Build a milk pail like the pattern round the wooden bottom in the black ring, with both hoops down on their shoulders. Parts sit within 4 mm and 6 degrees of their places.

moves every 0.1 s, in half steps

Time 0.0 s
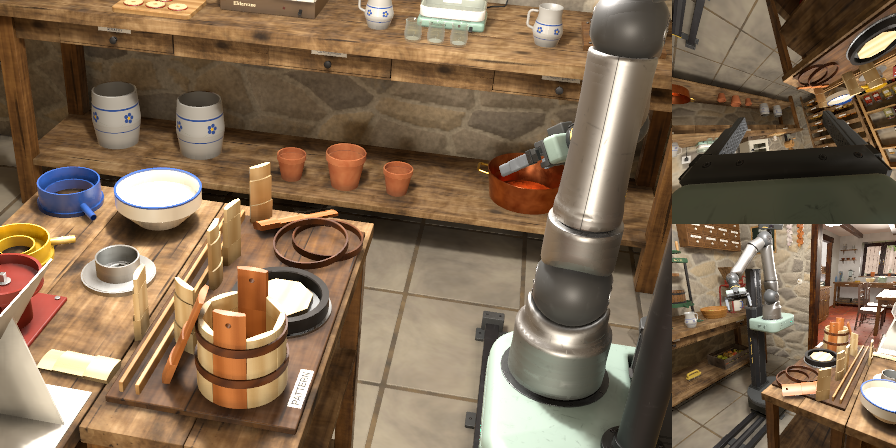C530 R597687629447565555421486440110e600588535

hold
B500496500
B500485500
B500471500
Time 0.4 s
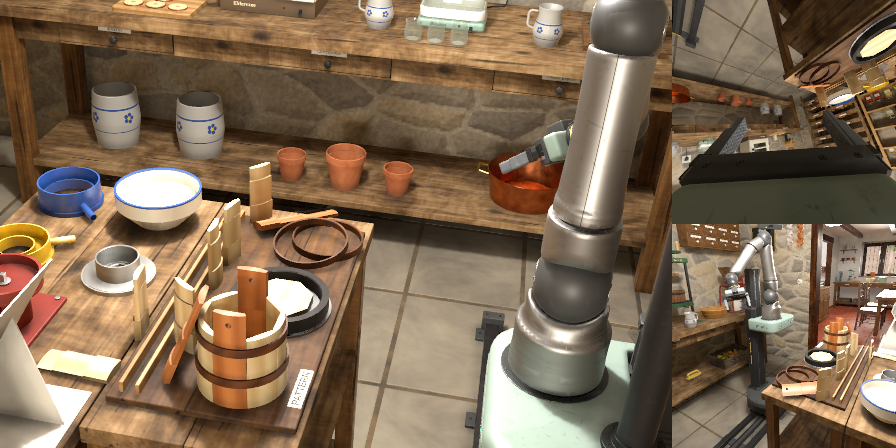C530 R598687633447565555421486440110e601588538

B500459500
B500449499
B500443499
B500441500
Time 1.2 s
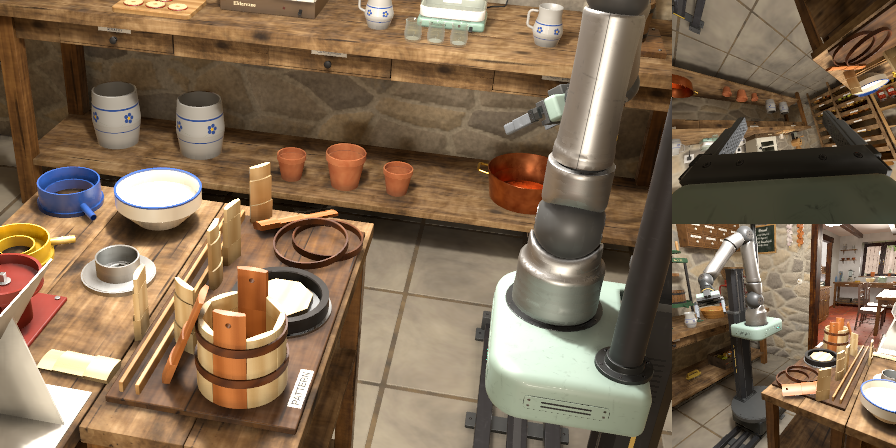C530 R607687677447565555421486441110e609588582

B500484500
hold
hold
hold
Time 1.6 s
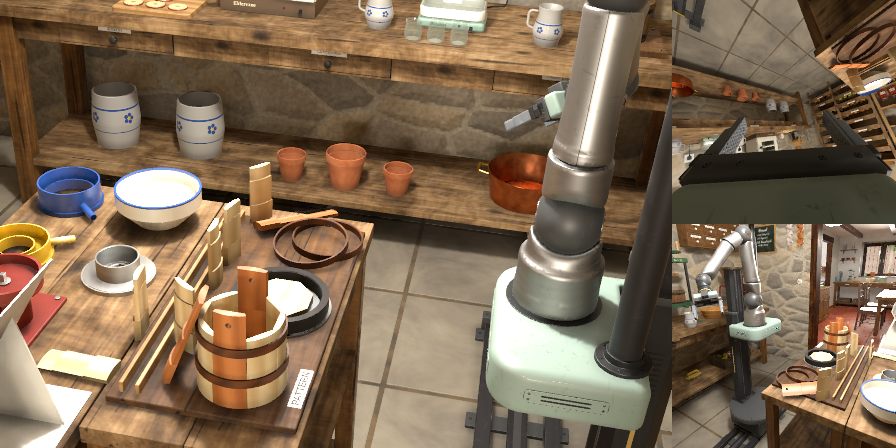C530 R607687679447565555421486440110e610588586

hold
hold
R487494493500494498500
R471490485502486498500
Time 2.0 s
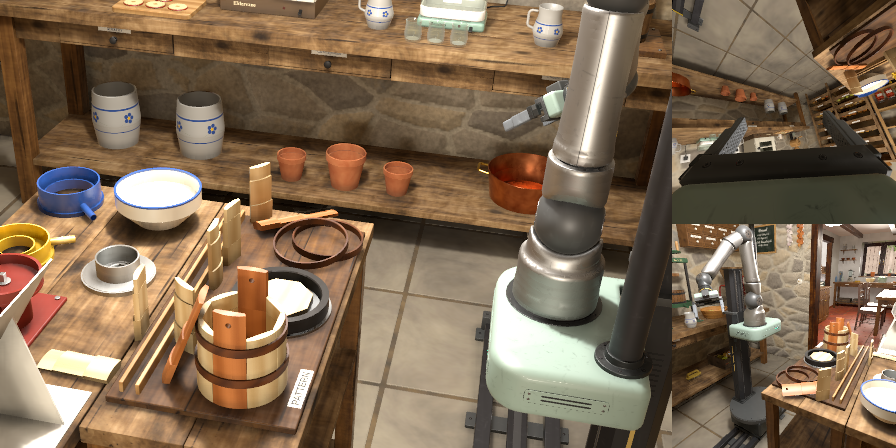C530 R605686678446565553423487438110e610588585

R450494479502478496500
R432500478503472494496
R418506474505468494500
R414510474505466494493
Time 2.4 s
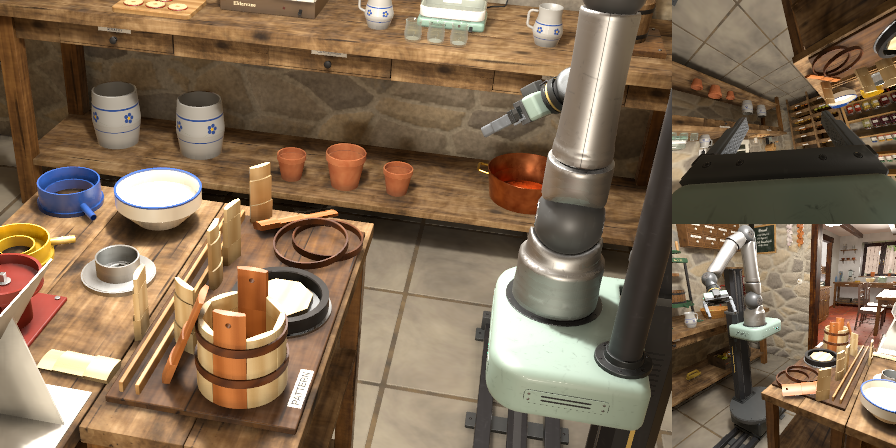C530 R589687673438566542438492422099e608588582

R410512474505464492500
R410514474505464492493
R410514474505464494500
R412516474503464494493
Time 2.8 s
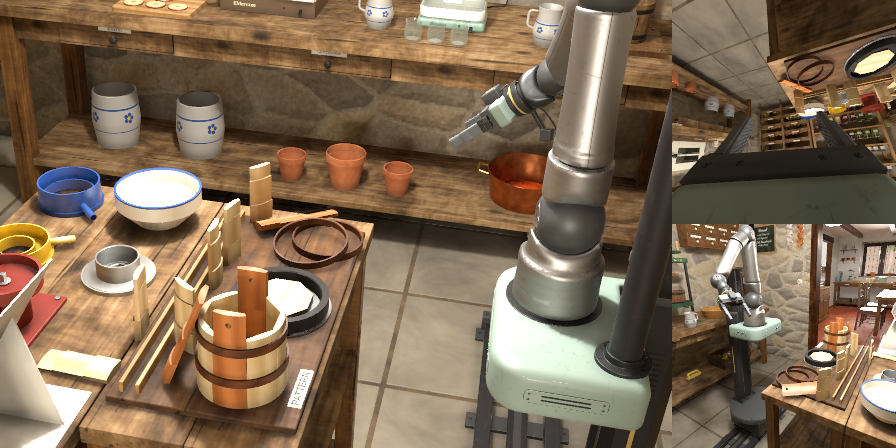C530 R569690667432569526462498408085e607588584

R412516474503464494500
R412516474505464494492
R414516474505464494500
R414516474505464494493
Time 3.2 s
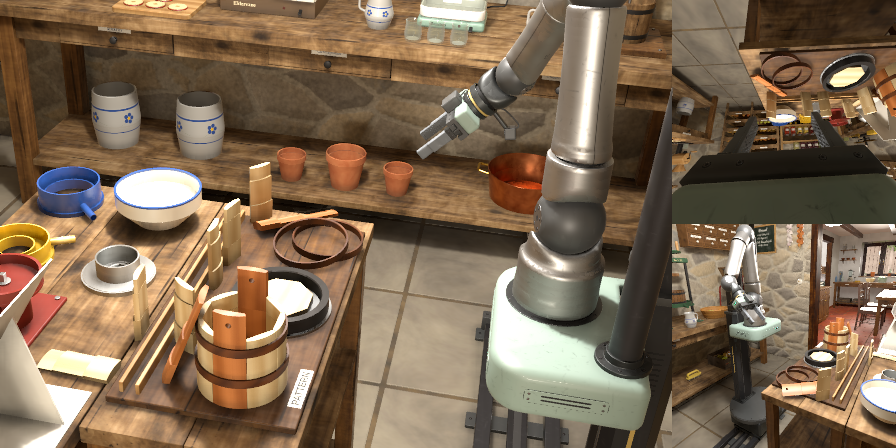C530 R549693661431572509489502401070e604589590

R414516476505466492500
R414518474505466492493
R414516474505464494500
R416516476505464494493e481514551
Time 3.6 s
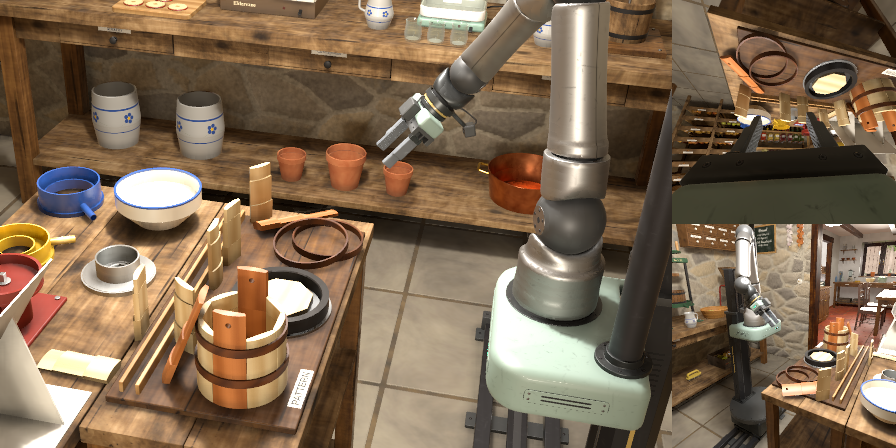C530 R530697655435575493516505402056e600591599

R416518476505464494500
R418518476505466494493
R416518474505466492500
R416518474503464492493
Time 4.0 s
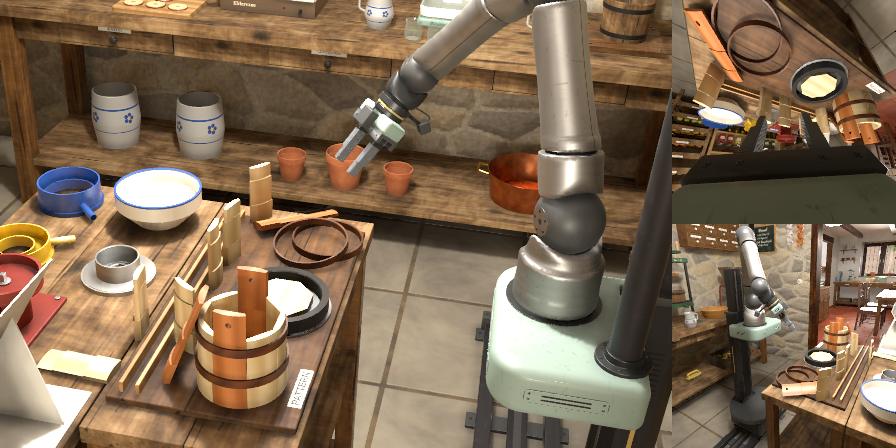C530 R511701649443579479543507410042e593595610

R418518476503464494500
R418520478505464494500
R418518476505466494500
R418520476505466494500
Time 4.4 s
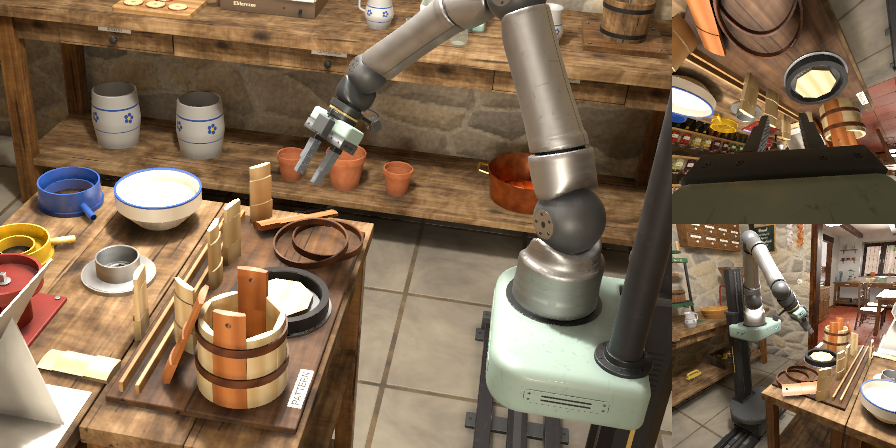C530 R493706644454583467566506425042e580603620

R420520477505464494500
R418520476505464494497
R418520476505466494500
R420522477505466492500
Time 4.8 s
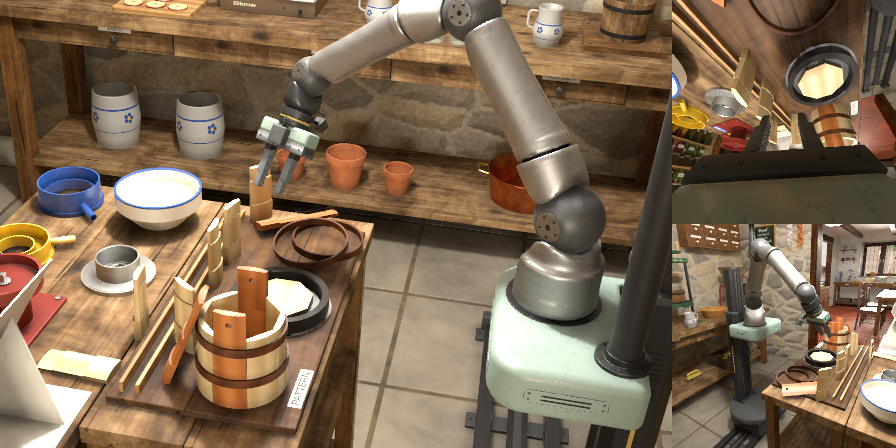C530 R474710639469586459585505447039e564613625

R422524477505466492500
R422524477505464494500
R426526477505466494500
R434526480504470496500
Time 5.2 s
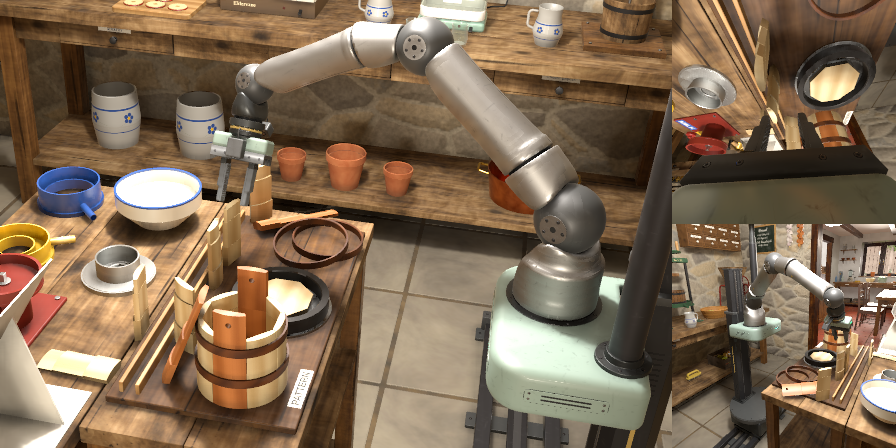C530 R458716634486588456596501471039e545629626

R453524482502478498500
R473518488502486498500
R488510495
R496504498500498500500
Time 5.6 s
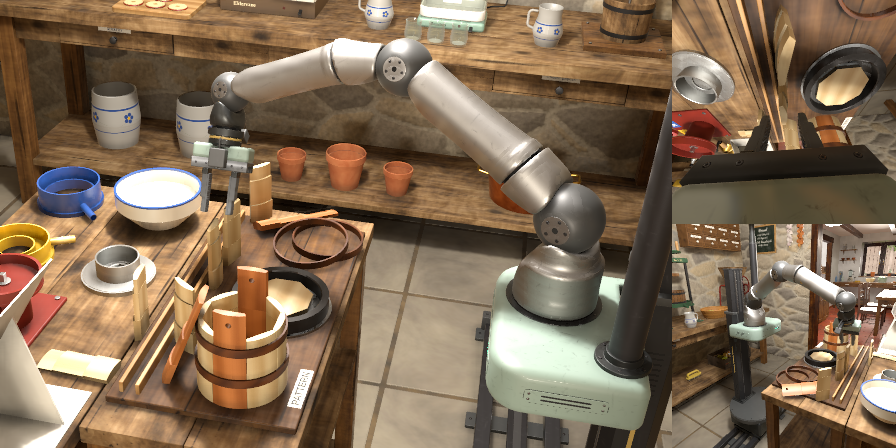C530 R452719631491589456598500480039e537639624

hold
hold
R500498500
hold
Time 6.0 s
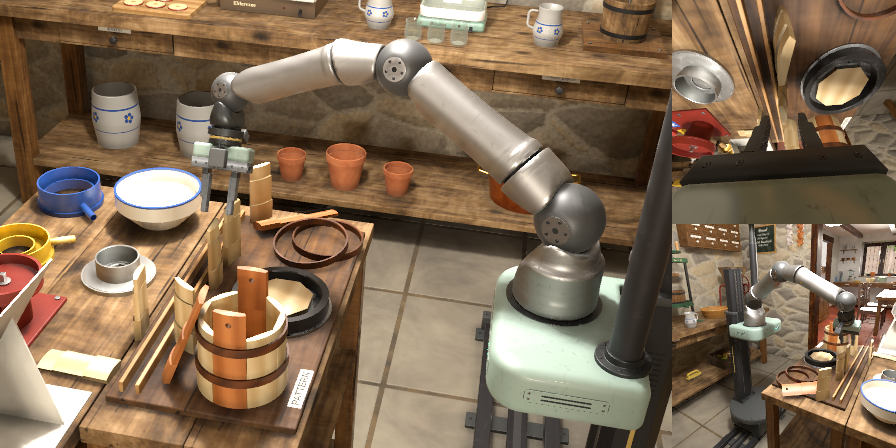C530 R452719631491589455598500481039e537639624

hold
R500498500
hold
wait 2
R499512494
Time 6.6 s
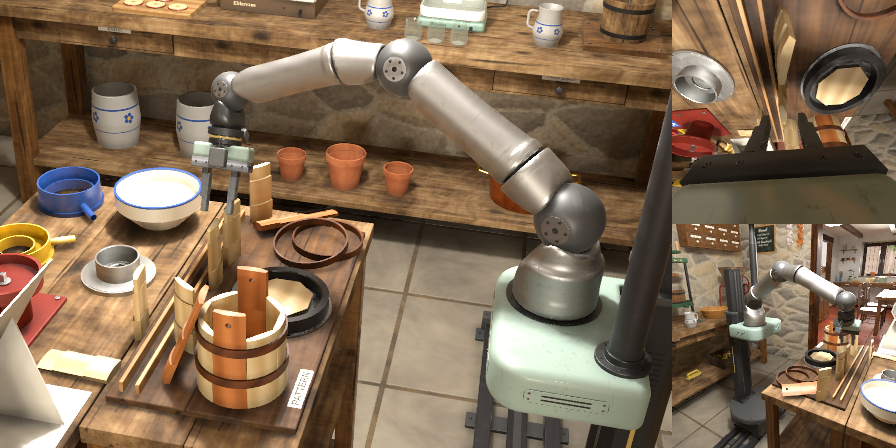C530 R452719631491589455598500481039e537639624

R495524488
R493532483
R495534484e496512504
R497532484
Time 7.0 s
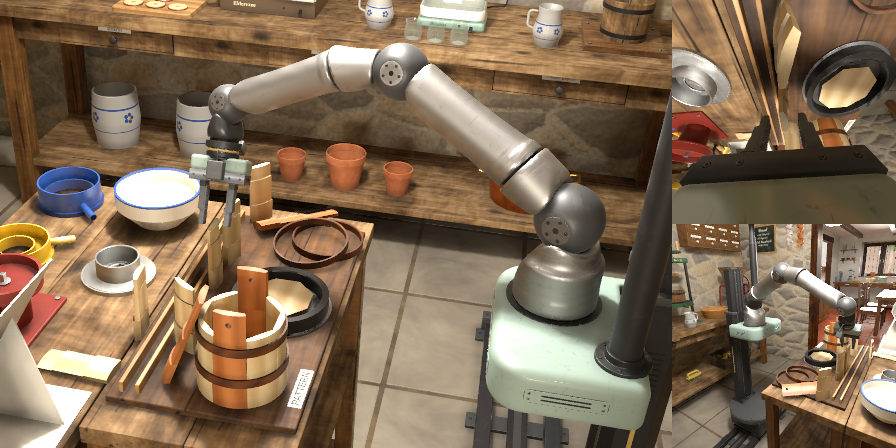C530 R451725628491589455598500481039e536641624

R499526488500500500461
R499514492
R498504498
hold
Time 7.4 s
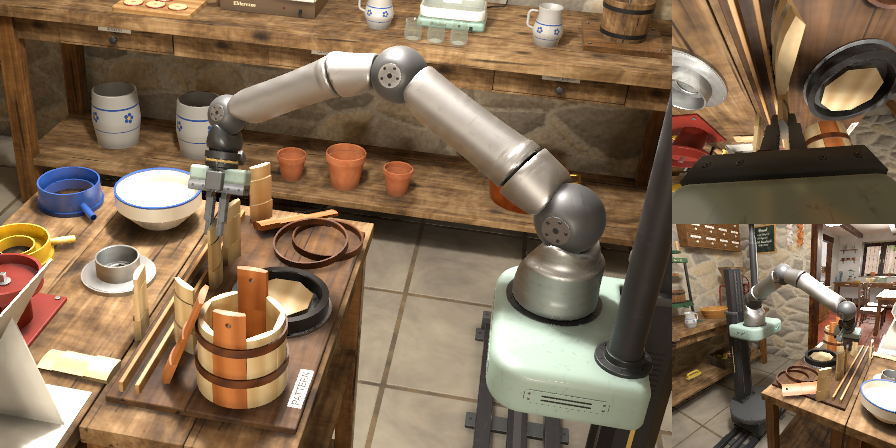C530 R451729626491589455598500481011e535642624

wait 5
R500502500
hold
hold
R498486498
R500468498
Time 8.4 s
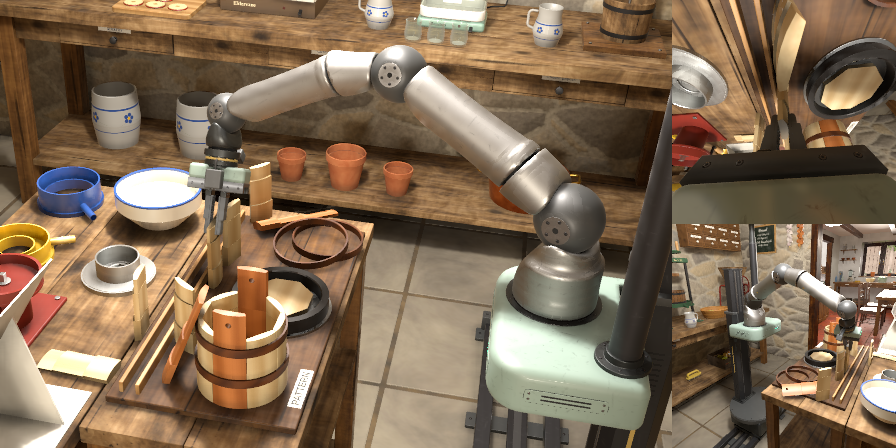C530 R451727626491589455598500481011e535642624

R502460498500502500500
R507464495500506500500
R517468486500512500500
R533468473500520500500
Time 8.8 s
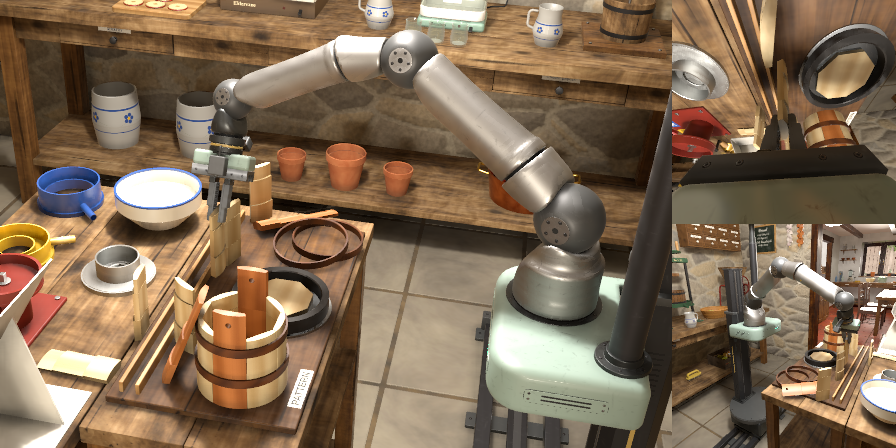C530 R454719624488589456596500474011e539634622

R550470456500528500500
R567476444500532500500
R576482439500534500500
R576486439500536498500
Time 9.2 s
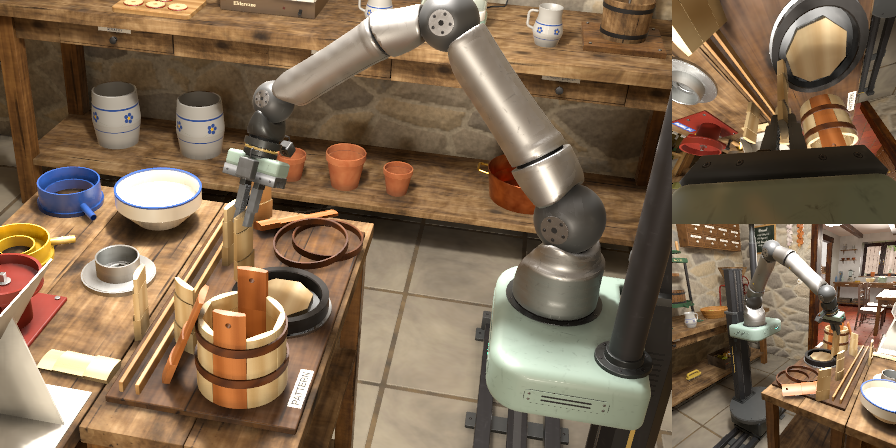C530 R468714611477589461587501450011e553614615

R576488437500536498500
R578490437498536500500
R578494439498536500500
R574498442500534498500
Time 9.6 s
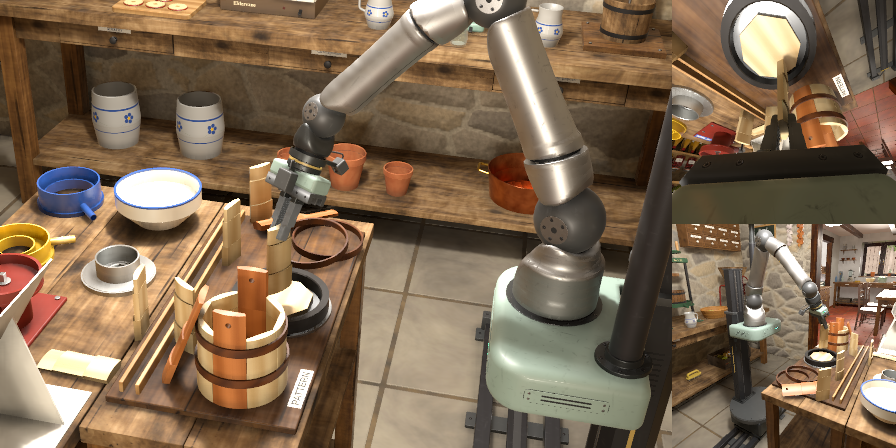C530 R486712598466589469569501428011e568600603

R561506451500528498500
R547514466500522498500
R528518482498516498500
R513518493500510500500
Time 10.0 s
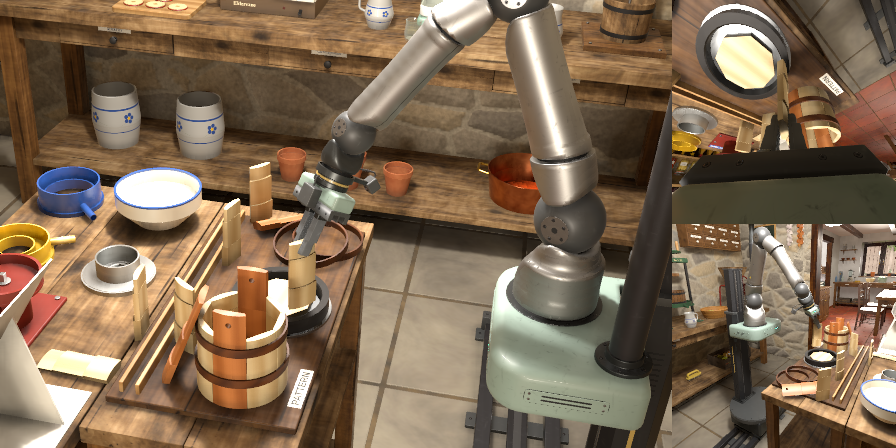C530 R494715591463589474557500418011e575595596

R499522506500504500500
R493522513
R493514511
hold
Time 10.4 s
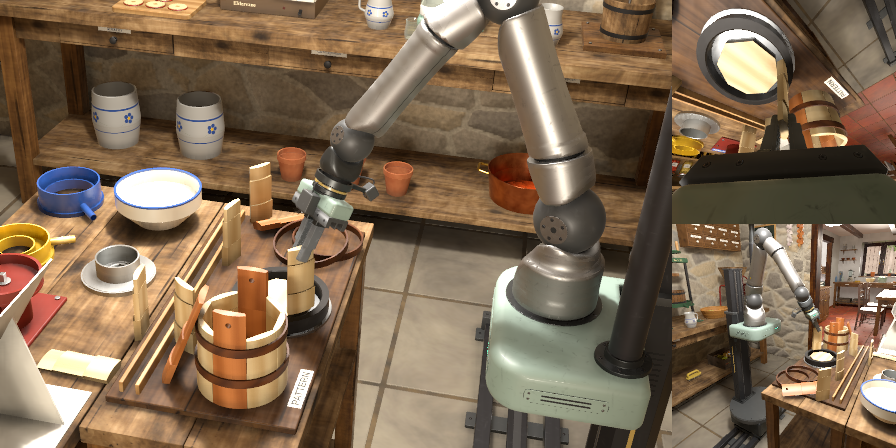C530 R493719593463589474556500417011e572597599

R500500498
hold
hold
R498504502e499504512
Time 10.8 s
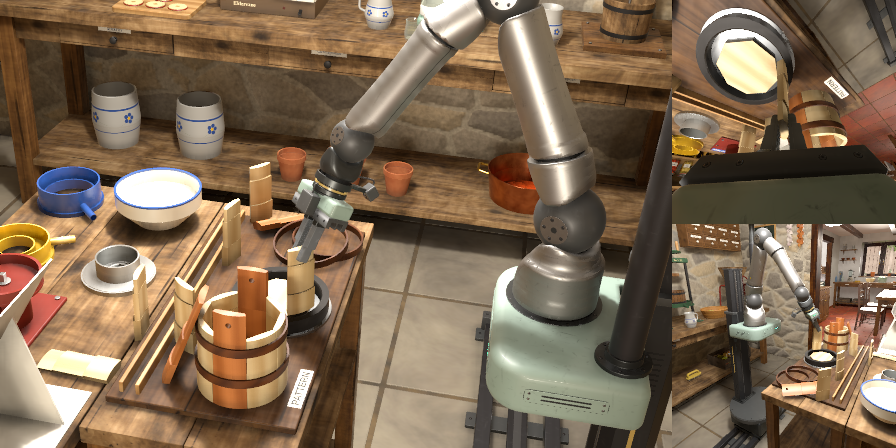C530 R493719593463589475556500417011e572597599

R498510504
R498514502498502500500
R500516500
R500522500500500500500
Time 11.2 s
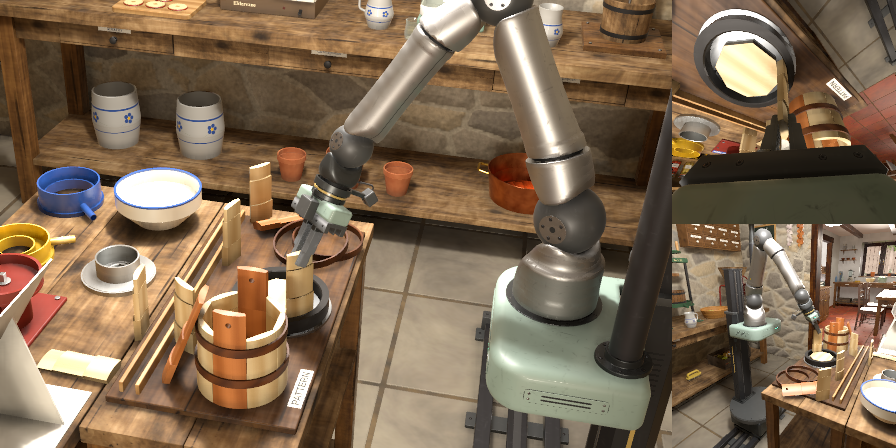C530 R493723594462589474555500417011e571599602

R500528500
R500524500
R500518502
R500510502
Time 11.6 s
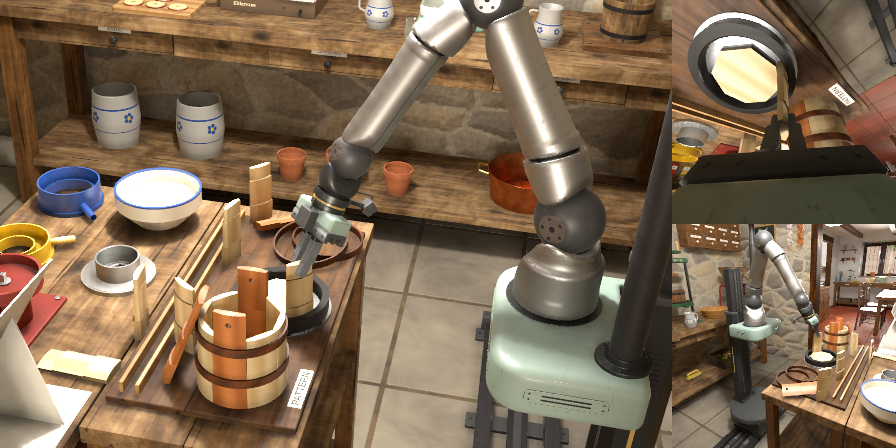C530 R493727594462589474556499417011e568601606

hold
hold
R500502500500500500521
hold
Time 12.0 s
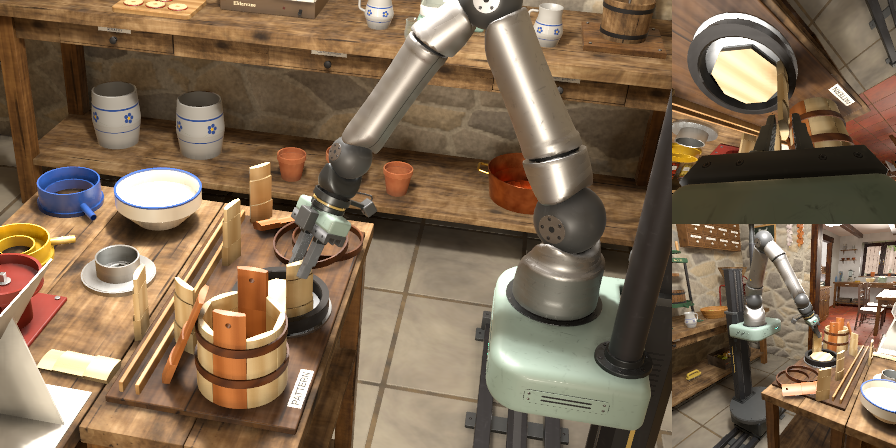C530 R493728594462589474556499417032e567602607

hold
hold
R500496500
R506482505
R513468509
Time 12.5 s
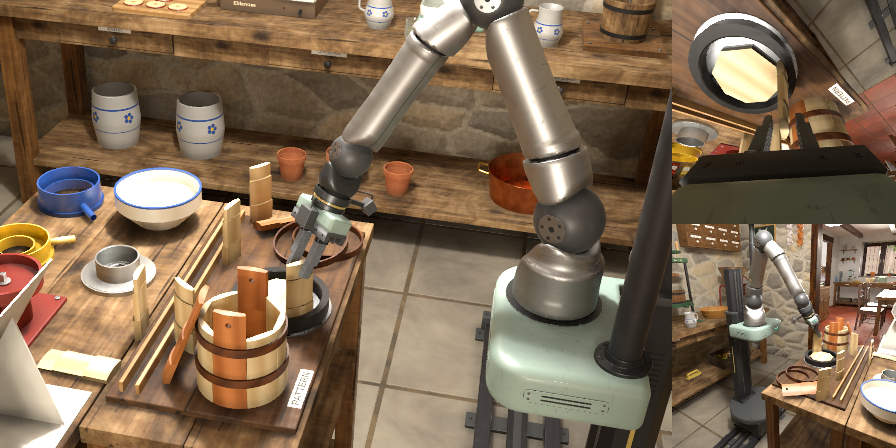C530 R493726594463589474556499417032e569601606

R517462512
R513464509502498500500
R505472507506492503500
R496482504508486505500
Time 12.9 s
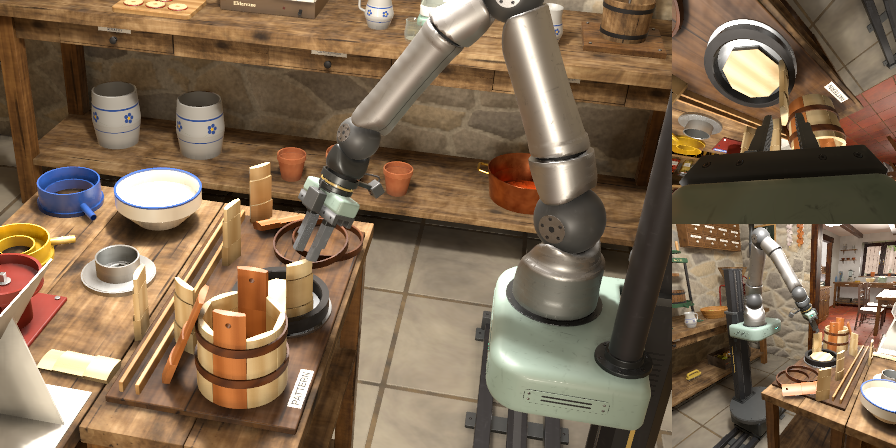C530 R496718596462589475558502419032e575596600

R482486500513480507500
R472486499517476508503
R466490497519472508500
R464494499519470508504
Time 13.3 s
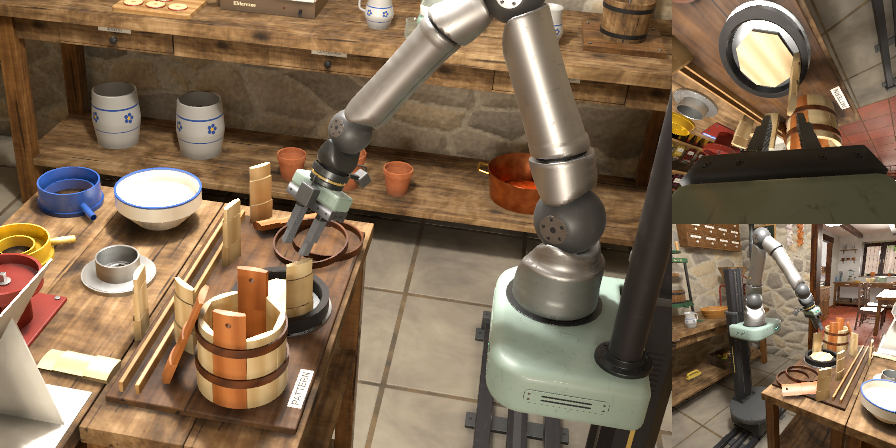C530 R491716596461590479571514431035e574596598

R462496497519470508500
R460498496520470506504
R462500497520470506500
R462500497522470506504
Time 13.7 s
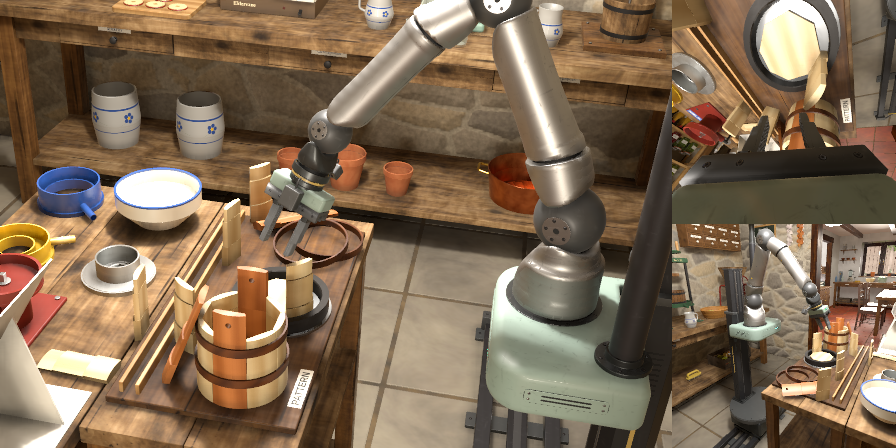C530 R482715595461591483584527453043e568598597

R462498499522472504500
R460500496520470504504
R462502497520470504500
R462500497520470502504
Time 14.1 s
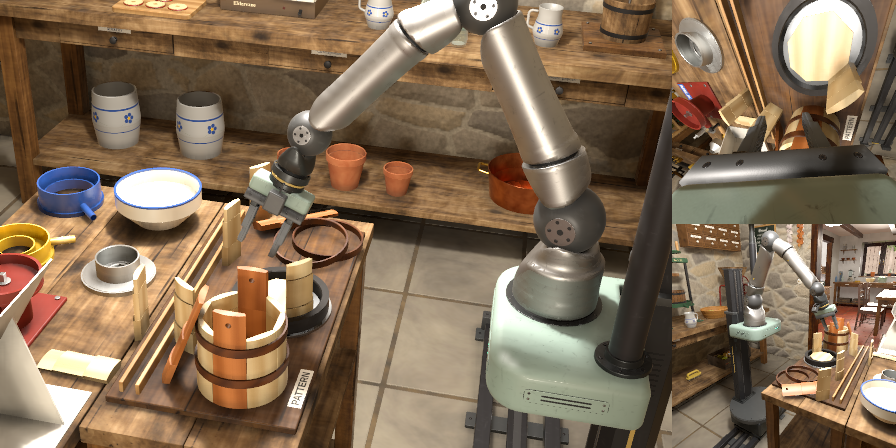C530 R473715595462592489591535479051e563600595

R460500494520470500500
R460502496520470502504
R462502497518468502500
R462500499518468500505
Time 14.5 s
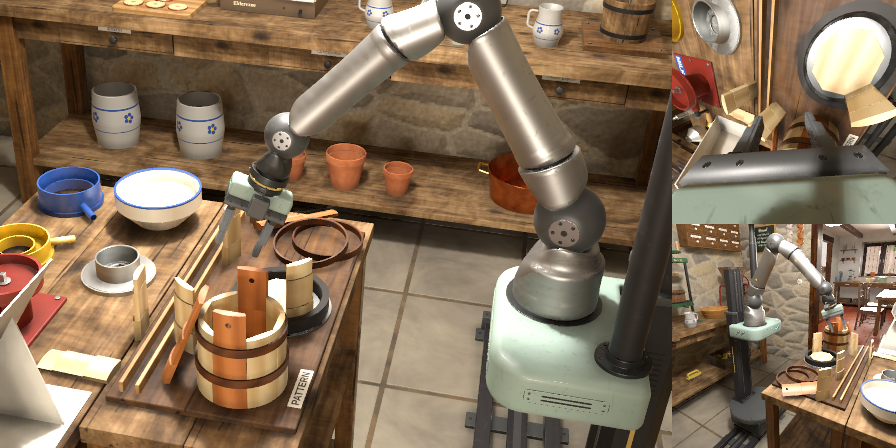C530 R465715594463593494593537507059e556604593

R462502497518470500500
R462502495518468500504
R460502496518468498500
R460502496518468498504e472522501
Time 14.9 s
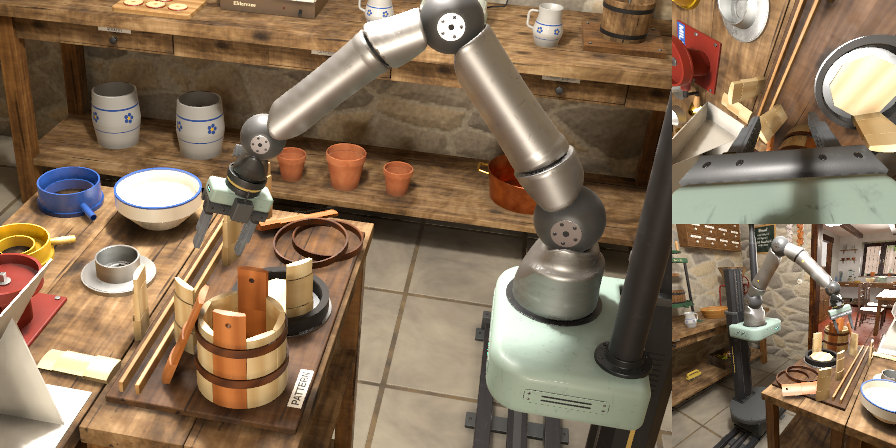C530 R456716593465594498588533534068e550608591

R462504497516468497500
R462502497516468497504
R460502494516468497500
R462504495514468497500
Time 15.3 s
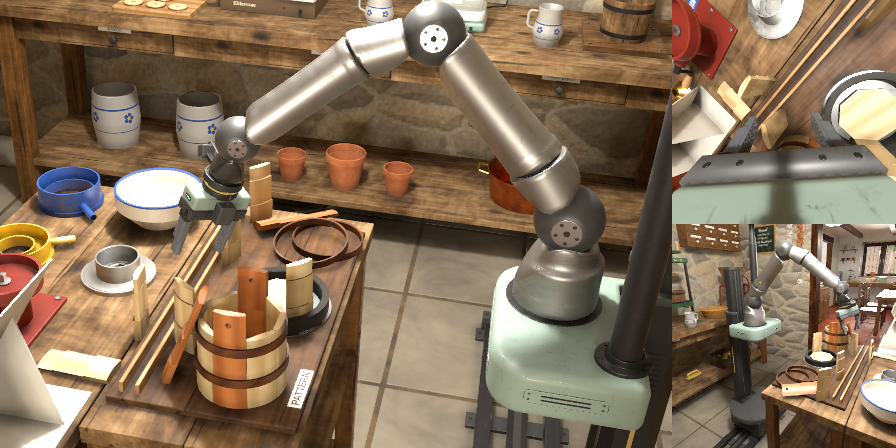C530 R447716592467595502577525559076e543613592

R462504497514466497500
R462504497514466497500
R462506495512466495500
R462506495512466495500
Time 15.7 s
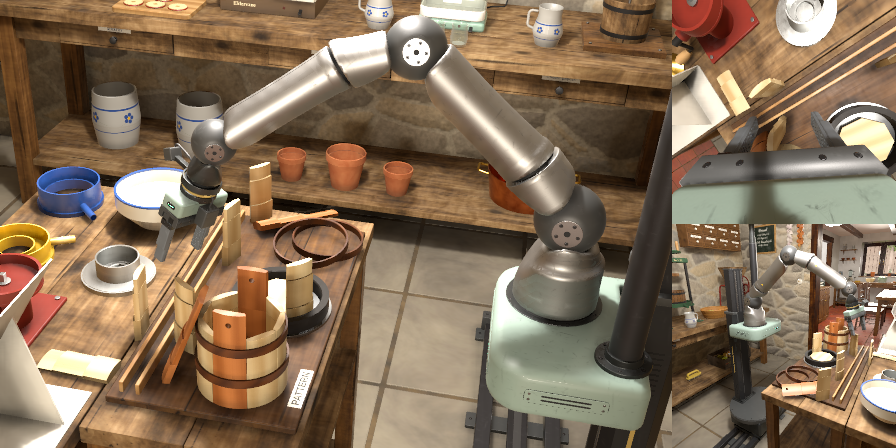C530 R439717591470595504559516579076e537620593

R462506495512466497500
R462506495510466497500
R462508497511466495500
R462512497511466495500
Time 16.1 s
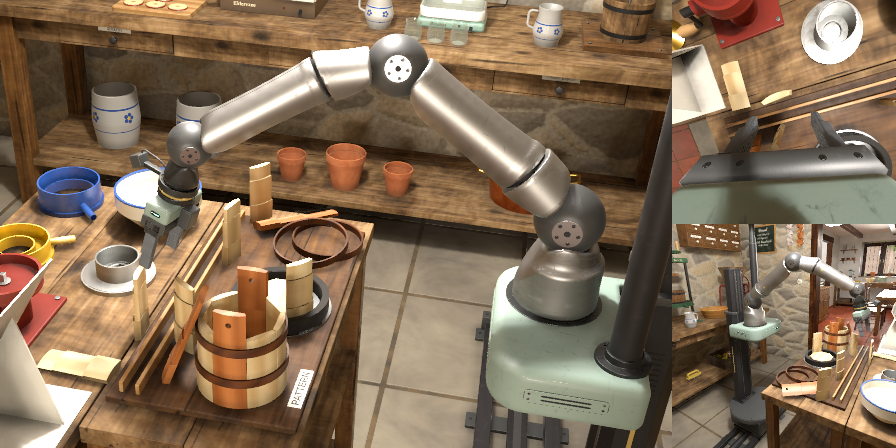C530 R430719590472596504536506593076e530628593

R466514495508466497500
R472516495506470497500
R482514498504478496500
R490512499502484498500
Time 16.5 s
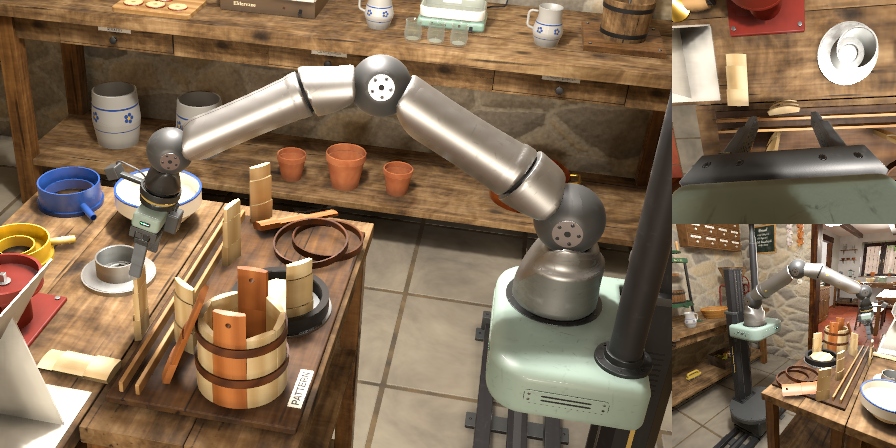C530 R424722589474597503514500599076e525636594

R496506500
hold
hold
hold
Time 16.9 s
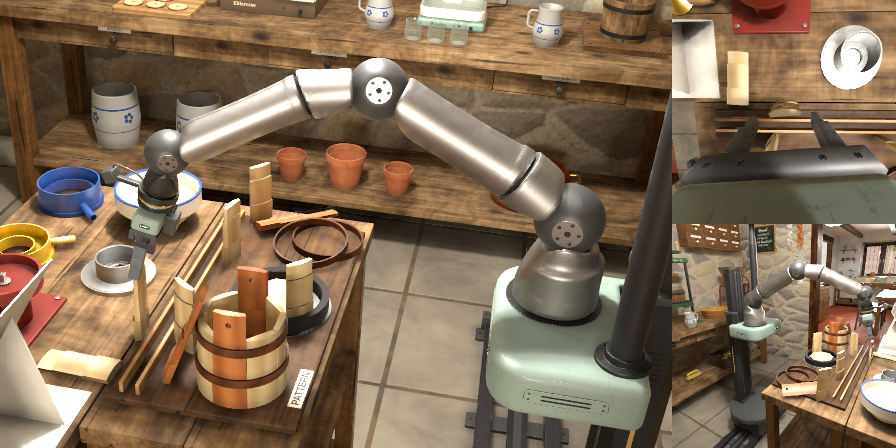C530 R424723589474597503511500599076e524637594

R496514502
R492528501
R490538499
R490538499
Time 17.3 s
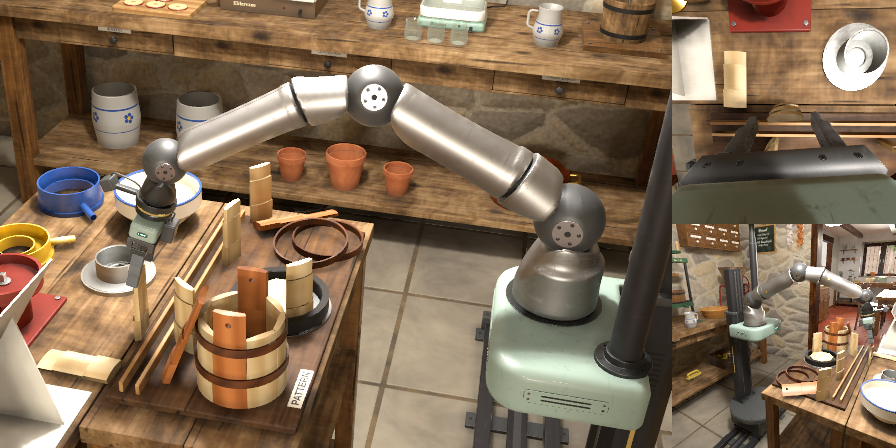C530 R422728589474597503511500599076e522641594

R490534501
R492528501500498500460
R496516500500498500460
R498504500500500500460
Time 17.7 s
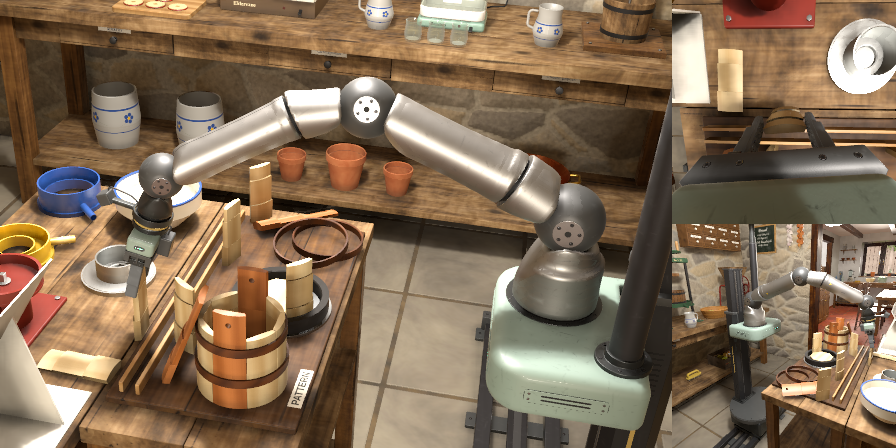C530 R421734589475597502510500599054e520646594

R500500500500500500490
R500500500500500500490
R500500500500500500490
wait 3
R500486500
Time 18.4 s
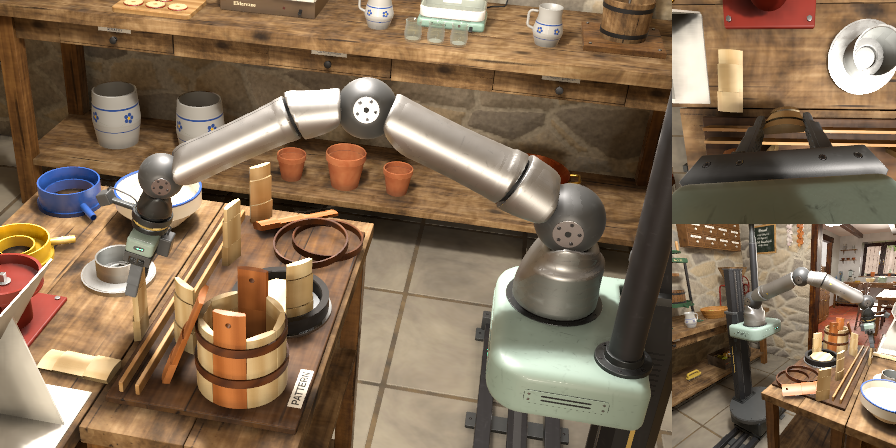C530 R421734589475597502510500599053e520646594

R502472500500500502500
R504466502501500506500
R509470507501502512500
R523466516500502518500
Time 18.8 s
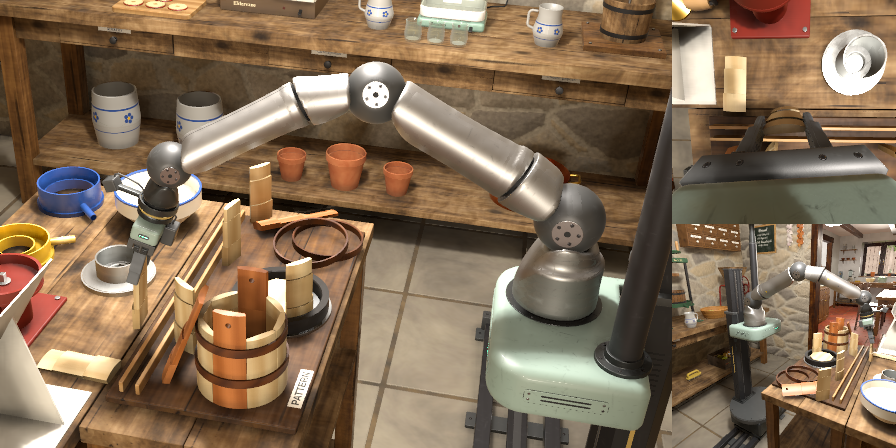C530 R422727590468595503511500599053e524639595

R542460528500502522500e560418528
R563460538498502522500
R576464543498504518500
R582468546499504510500
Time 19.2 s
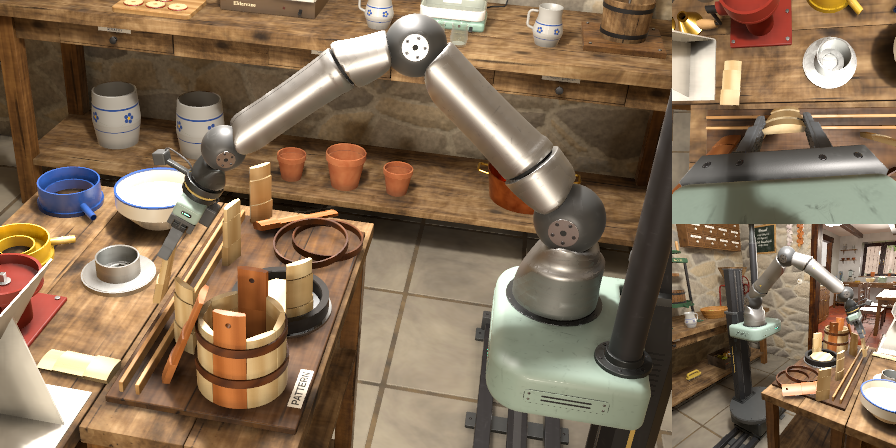C530 R437718599454589504513503599053e538620600

R586474546498504500500
R590480548499506488500
R588486544500506480500
R577498535498504476500
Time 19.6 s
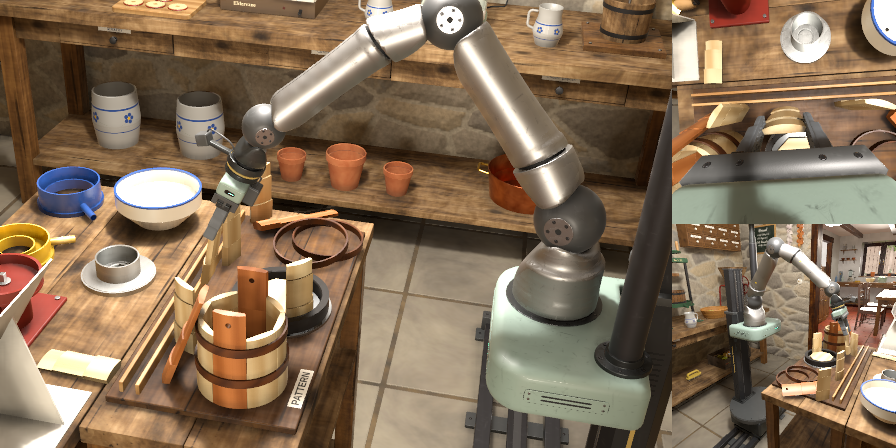C530 R456714609462592505517502598053e552610604

R564508528498504476500
R545516516500502480500
R530520505499500486500
R522522500
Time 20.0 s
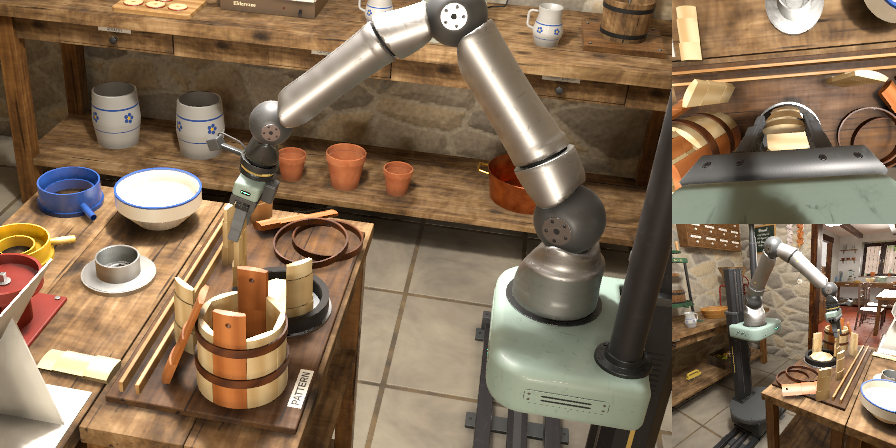C530 R465718612474597504519501598053e554609606

R518522498500502498500
R510512497
R502504498
hold
hold
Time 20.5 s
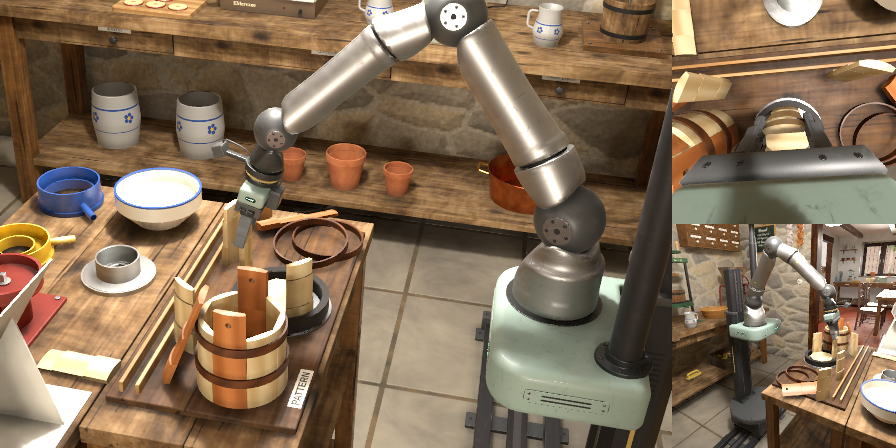C530 R467720611474597505519500598053e554609606

R502506500500498500500
R504512500498498500500
R502516500
R498518500
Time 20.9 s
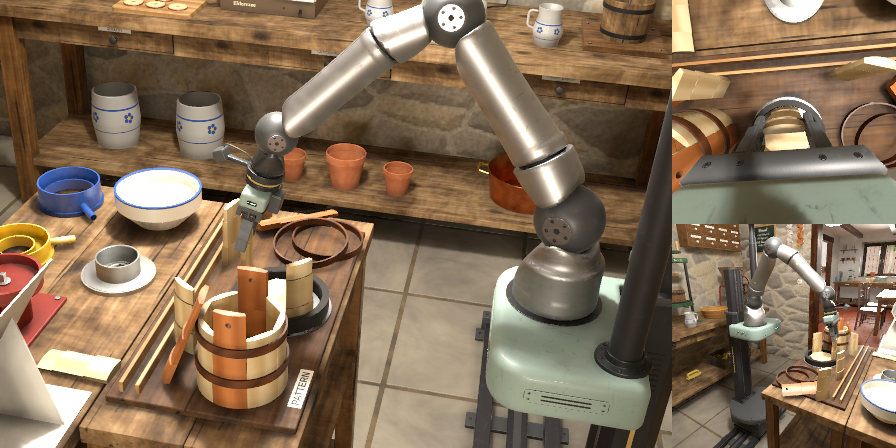C530 R468723612475597504519501598053e553610607

R498522500
R500526500
R500524500
R502518498
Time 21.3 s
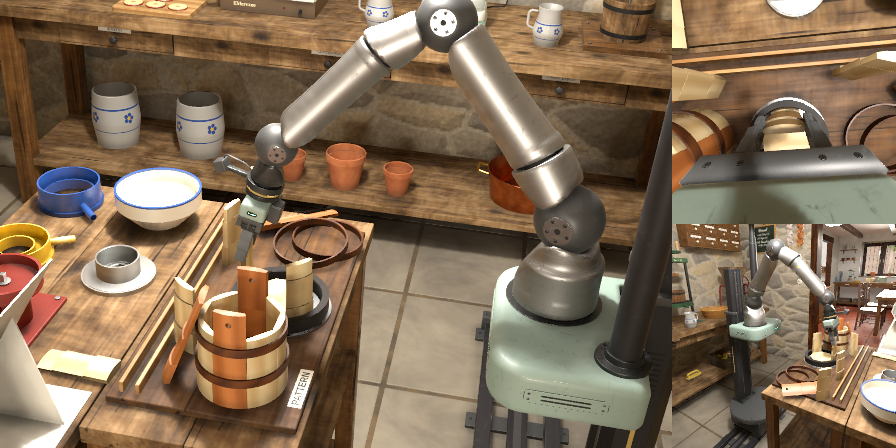C530 R468728612475597504518501598053e551612607

R502510500
hold
hold
R500500500500500498517
hold
